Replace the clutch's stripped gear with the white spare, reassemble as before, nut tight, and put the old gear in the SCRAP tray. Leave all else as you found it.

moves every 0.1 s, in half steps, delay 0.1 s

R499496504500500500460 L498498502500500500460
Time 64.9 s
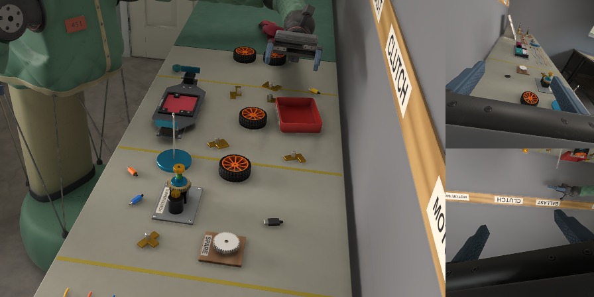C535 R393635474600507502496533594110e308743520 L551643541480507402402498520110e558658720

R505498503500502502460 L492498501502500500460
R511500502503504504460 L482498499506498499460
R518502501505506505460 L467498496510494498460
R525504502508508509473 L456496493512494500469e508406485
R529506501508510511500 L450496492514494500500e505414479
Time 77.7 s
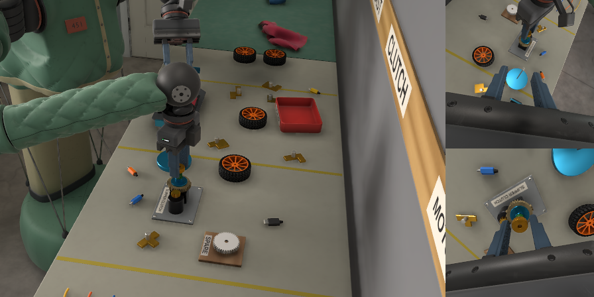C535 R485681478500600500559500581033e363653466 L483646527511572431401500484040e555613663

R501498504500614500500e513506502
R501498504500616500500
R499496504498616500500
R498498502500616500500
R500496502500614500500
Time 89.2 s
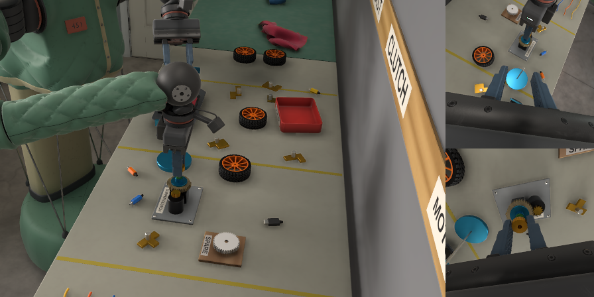C535 R485681478499600500489500401024e362649466 L483646527511572431401500484040e555613663

R498496502500500500500
hold
hold
hold
R498496502500500500500
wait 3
R500494502500522500510
R500490502500546500509
R500490502500572500500
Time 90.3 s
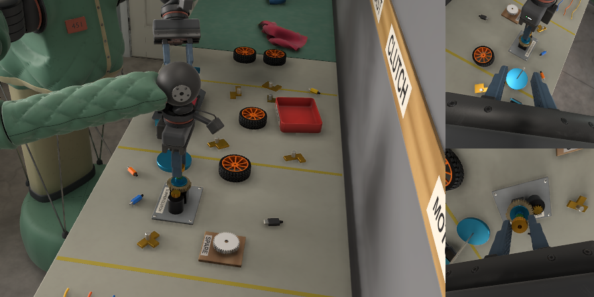C535 R485681478500600500474500403034e362649466 L483646527511572431401500484040e555613663

R501494504500592500500
R501498504500606500500
R498498502500612500500
R498498502500616500500
R498496502498616500500e508502501
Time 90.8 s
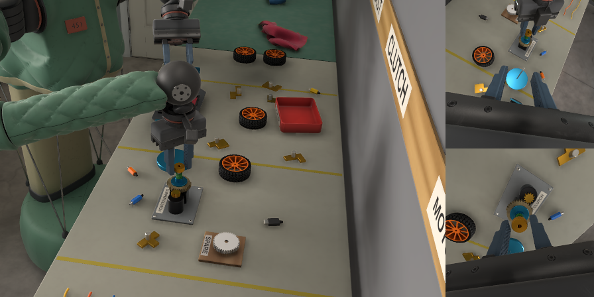C535 R485681478500600500407500463033e362651466 L483646527511572431401500484040e555613663

R501498504498614500500
R501496504500616500500
R501496504500616498500
R498496502500616498500
R498498502500614500500
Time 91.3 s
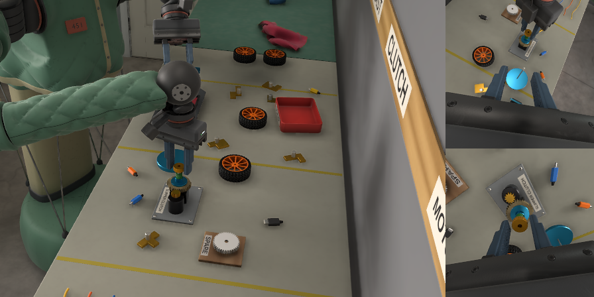C535 R485681478500600500421500561033e362651466 L483646527511572431401500484040e555613663

R500498502500614500500
R501498504500616500500
R501496504500616500500e513506502
R498496502500616500500
R500496502498616500500
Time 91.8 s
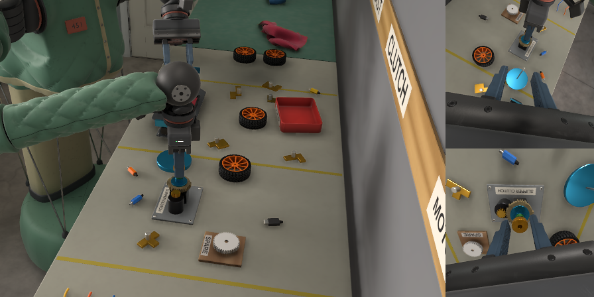C535 R485681478500600500511500599033e362652466 L483646527511572431401500484040e555613663

R498498502498616500500
R501496504500614500500
R499498504500614500500e508502501
R501498504500616500500
R500496502500614500500
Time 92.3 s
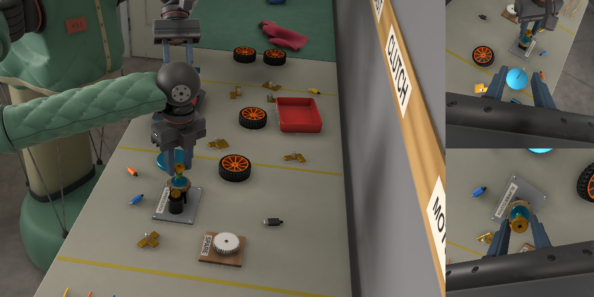C535 R485681478500600500591500541033e362653466 L483646527511572431401500484040e555613663

R500496502500614500500
R498498502500616500500
R499498504500614500500
R499496504500608500500
R501496504498602500500
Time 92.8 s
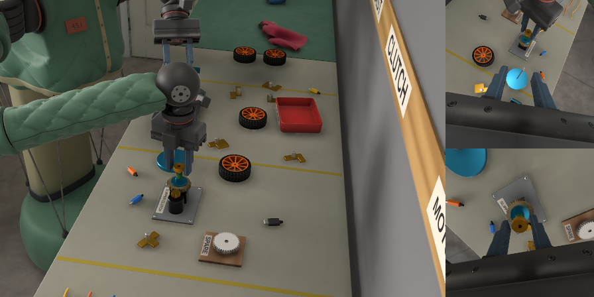C535 R485681478500600500583500444033e363655466 L483646527511572431401500484040e555613663

R500496502498584500500
R500498502500558500487
R500496502500514500500
R499496504500468500500
R500496502500430500500
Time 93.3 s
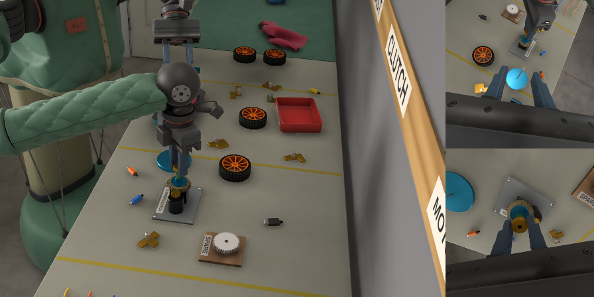C535 R485681478500600500561500421025e363656466 L483646527511572431401500484040e555613663

R500496502500408500500e508496501
R500496502500394500495
R500496502500388500500
R498496502500386500500
R498496502500384500500
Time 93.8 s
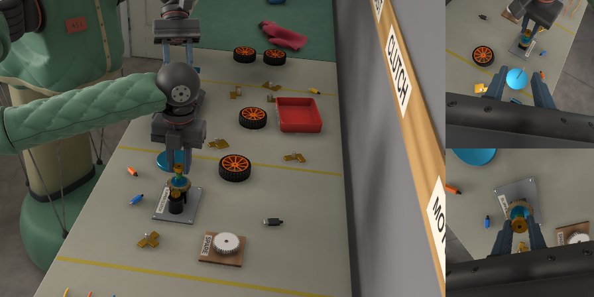C535 R485681478500600500600500501024e363654466 L483646527511572431401500484040e555613663

R498496502500384500500
R498496502500384500500e510494500
R498496502500386500500
R498496502498384500500
R498496502498384500500
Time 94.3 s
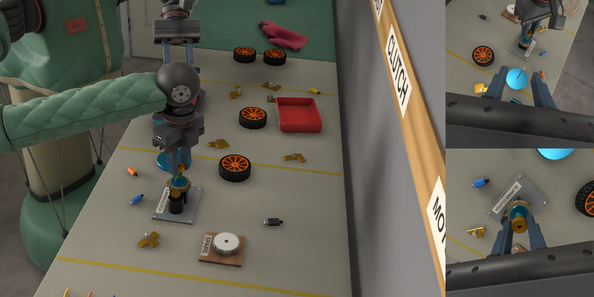C535 R485681478500600500550500587024e362653466 L483646527511572431401500484040e555613663

R498496502500386500500
R498496502500386500500
R498496502498386500500
R498496502498384500500
R498496502500384500500e508496501
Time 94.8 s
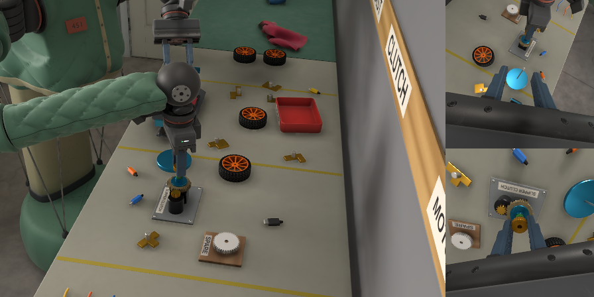C535 R485681478500600500451500587024e362652466 L483646527511572431401500484040e555613663

R498496502500386500500
R498496500498386500500
R498496500498384500500
R498494500500386500500
R498494500500384500500
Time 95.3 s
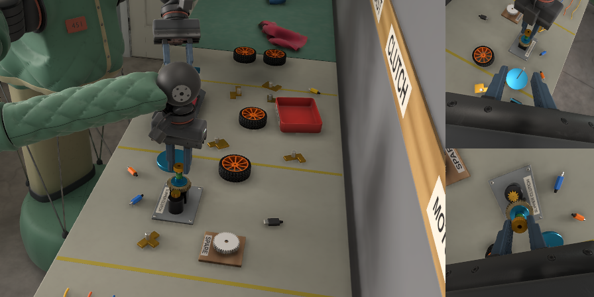C535 R485681478500600500400500503024e362651466 L483646527511572431401500484040e555613663

R498492500498386500500
R500492500500386500500e510492500
R500492500500388500500
R500490500500392498500
R500490502500396498500
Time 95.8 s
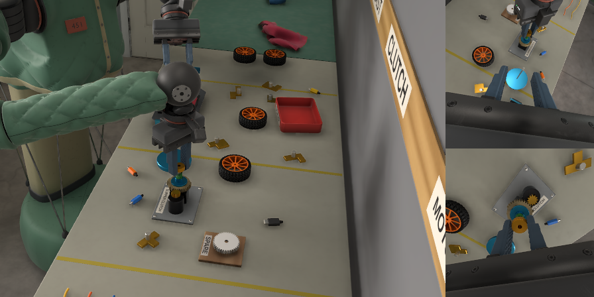C535 R485681478499600500444500417024e362649466 L483646527511572431401500484040e555613663

R500490502500414500500
R500488502500440500500
R500488502500466498500
hold
hold
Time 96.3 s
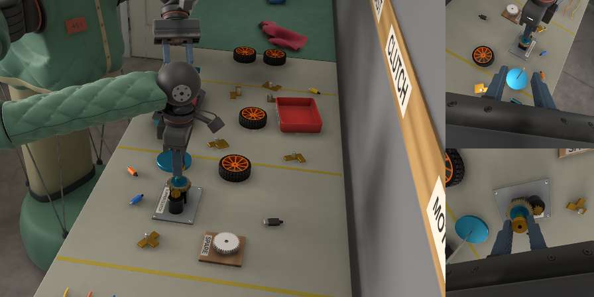C535 R485681478499600500489500401024e362649466 L483646527511572431401500484040e555613663

hold
R499496504500500500500
hold
hold
hold
R498496502500500500500
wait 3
R500492502500522500510
R500490502500548500509
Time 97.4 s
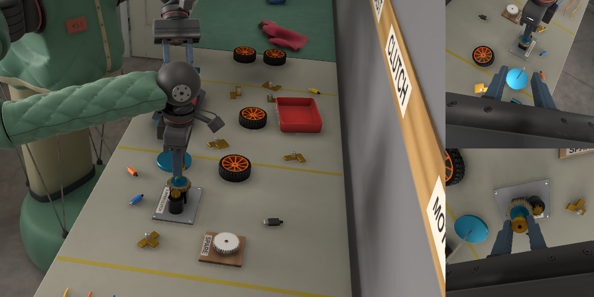C535 R485681478499600500484500401024e362649466 L483646527511572431401500484040e555613663

R500490502500574498500
R501494504500592498500
R501496504500604500500
R500498502500610500500
R500498502500612500500
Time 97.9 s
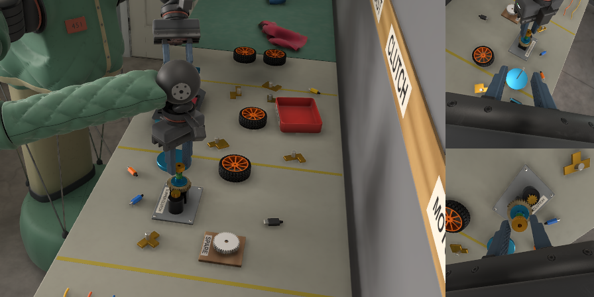C535 R485680478500600500417500444033e362650466 L483646527511572431401500484040e555613663

R498498502500616500500e508502501
R499498504500614500500
R499496504500616500500
R501494504500616500500
R500496502498614500500
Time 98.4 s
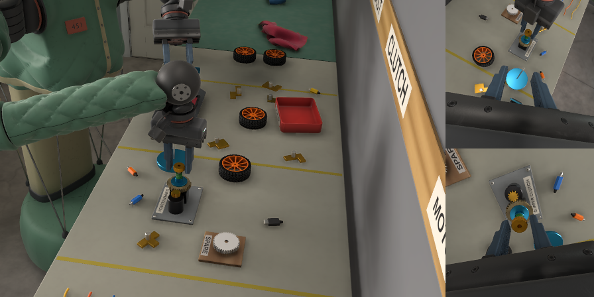C535 R485680478500600500410500543033e362651466 L483646527511572431401500484040e555613663

R500498502498616500500
R500498502500614500500
R498498502500616498500
R499498504500616500500
R501496504500614500500
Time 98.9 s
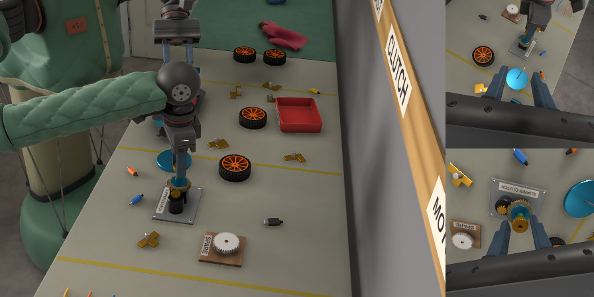C535 R485681478500600500491500600033e362653466 L483646527511572431401500484040e555613663

R501496504500614500500e514500502
R500496502498614500500
R498496502498616500500
R499498504500616500500
R498498502500614500500
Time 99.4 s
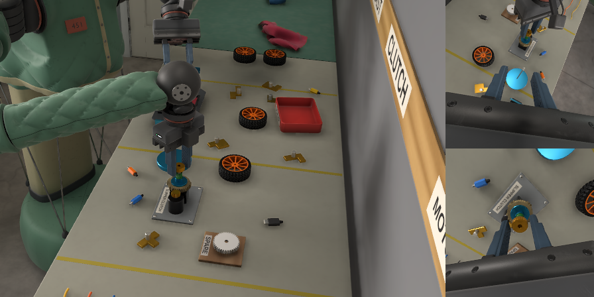C535 R485681478500600500581500559033e363653466 L483646527511572431401500484040e555613663

R500498502500616500500
R501496504500614500500
R501496504500616500500
R501496504498614500500e508498501
R498498502498608500500e506476499
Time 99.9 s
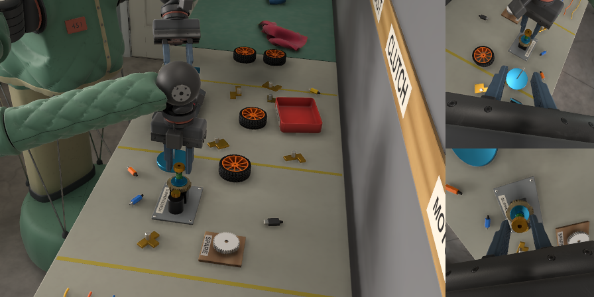C535 R485681478500600500592500461033e363654466 L483646527511572431401500484040e555613663

R498496502500604500500
R498496502500584500500e504492499
R500498502500558500487
R500496502500512500500
R501496504500470500500
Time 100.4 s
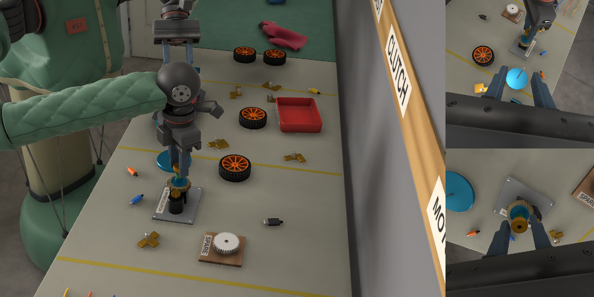C535 R485681478500600500554500416033e362651466 L483646527511572431401500484040e555613663

R499496504500432500500
R498496502500408500500
R498496502500394500500
R498496502500388500500
R500496502500384500500e508496501
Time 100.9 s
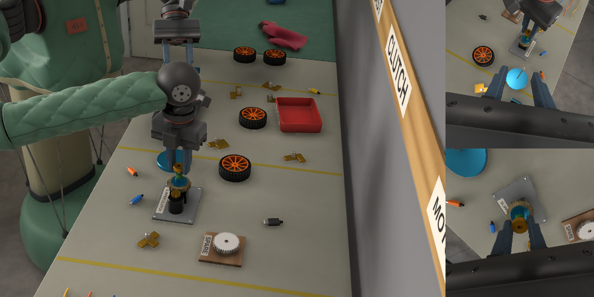C535 R485681478500600500598500481024e362651466 L483646527511572431401500484040e555613663

R500496502500386500495
R500496502500386500500
R500496502500386500500
R500496502500386500500
R500496502500384500500
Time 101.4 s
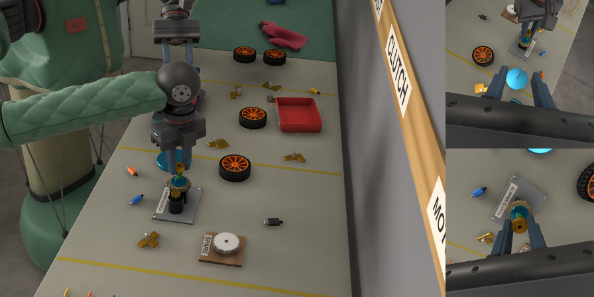C535 R485681478500600500574500567024e362650466 L483646527511572431401500484040e555613663

R500496502500384500500
R500496502500384500500e508496501
R500496502500386500500
R500496502500384500500
R500496502500386500500
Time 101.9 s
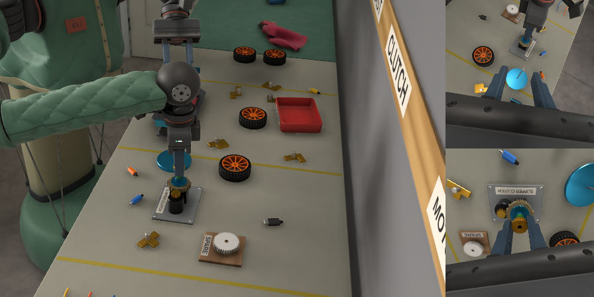C535 R485681478500600500470500595024e362649466 L483646527511572431401500484040e555613663

R500496502500388500500
R500496502500384500500
R498496502500384500500
R498496502500386500500e508500501
R501494504500386500500
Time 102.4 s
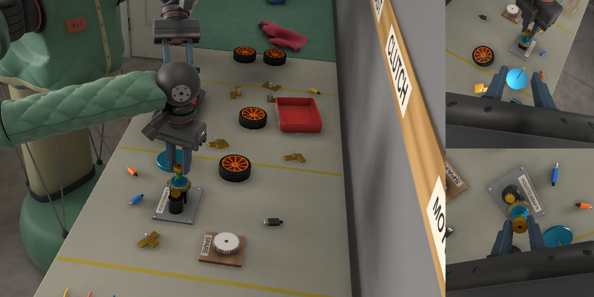C535 R485681478500600500403500524024e362648466 L483646527511572431401500484040e555613663

R501494504500386500500
R499494504500386500500
R498494502500384500500
R500494502498386500500e508498501
R500494502498390500500
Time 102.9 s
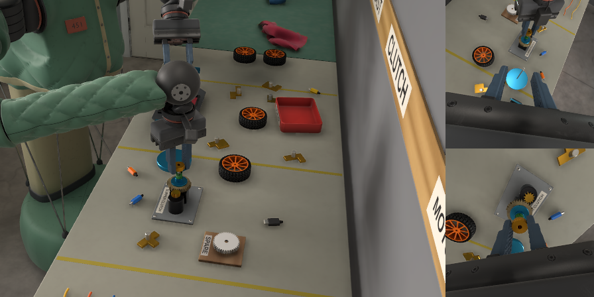C535 R485681478500600500430500429024e362648466 L483646527511572431401500484040e555613663

R501494504500398500500
R499494504500416500500
R498496502500442500500
R498496502500468500500
hold
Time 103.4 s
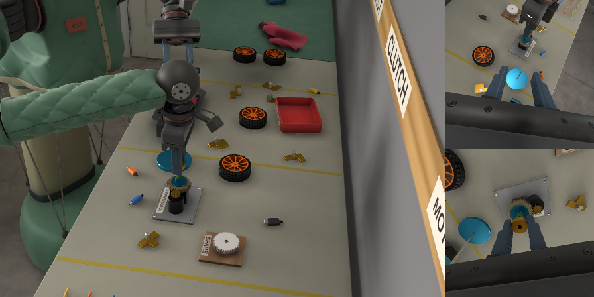C535 R485680478500600500486500401024e361647466 L483646527511572431401500484040e555613663

hold
R500490502 L499502494502500500500
R500484502 L499510482504498499500
R500476500 L500524462504496501500
R497468496498500498500 L500534443506496501500
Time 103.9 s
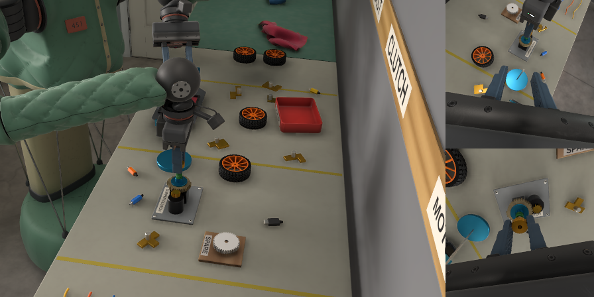C535 R485678478500600500488500401024e362646466 L483649522512573433401500483040e554614658

R489464484495504497500 L500546427511494502500
R480468467493510493500 L500550417511494502500e471522412
R468476445488516488500 L499554411511492502500
R459484428483522483500 L499554409511492502500
R451488413478524479500e423500499 L499554413511492502500
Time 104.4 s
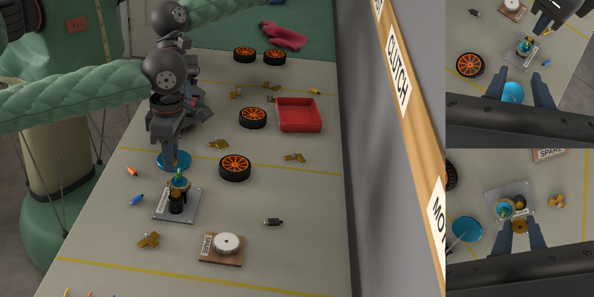C535 R479672466508599491477493403024e352644465 L483663500513580442403500477040e546619636

R448492409478526477500e423500503 L503552420510494500500e462532421
R450490407478526477500 L505550434506496501500e466528433
R450486407478526477500 L505540446504496501500e473526446
R447492405478526479500 L505534471
R447490405478526479500 L504518485
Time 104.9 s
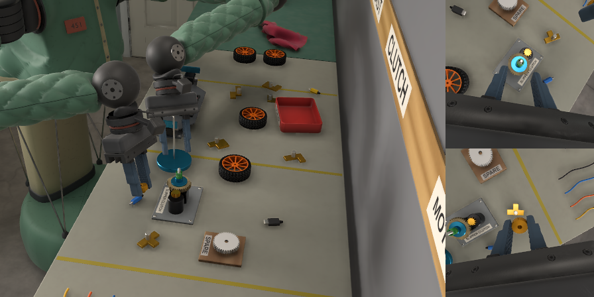C535 R466670441523592469453483414024e330644466 L484676483515584448404500473040e539624622

R451490417481524481500
R458490432483520483500
R469492450488514488500 L500496502
R482494468493508493500
R494494487495504497500
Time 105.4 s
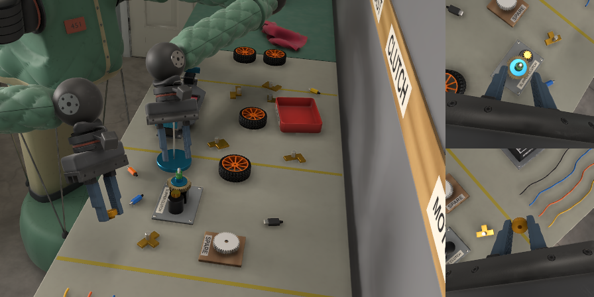C535 R457669424528584454438480424024e319645469 L484677482515584447404500473040e539625621

hold
hold
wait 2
L500498502
L502504500
L501510494
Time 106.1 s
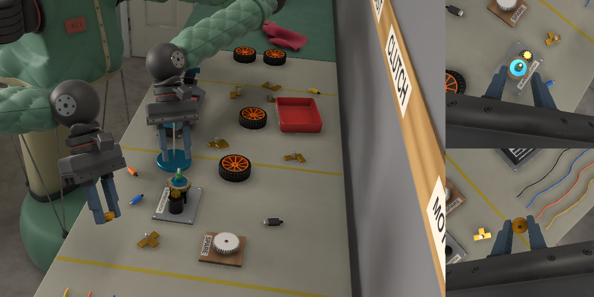C535 R457669424528584453437479425024e318645469 L484677482515584447404500473040e539626621

L502516489
L504524487
L504528485
L504526485
L502520489
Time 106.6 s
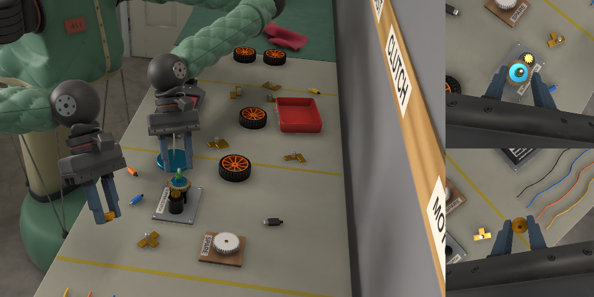C535 R457669424528584453437479425024e318645469 L485683479515584447404500473040e538629619

L503514493
L502506498
L502500500
hold
hold
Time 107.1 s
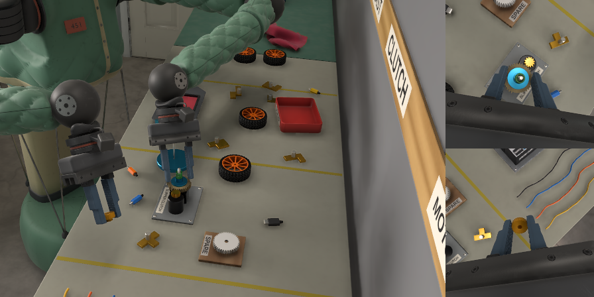C535 R457669424528584453437479425024e318645469 L486687477515584447404500473040e537631617

L498496502500500500471
hold
hold
hold
hold
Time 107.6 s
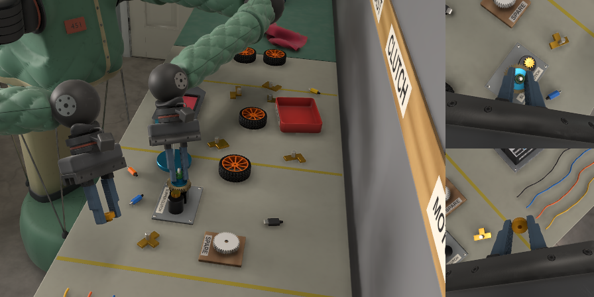C535 R457669424528584453437479425024e318645469 L486687476515584447404500473017e537631617

hold
L501492504
L501486504
L498476502
L498466502
L498456502
L501452504
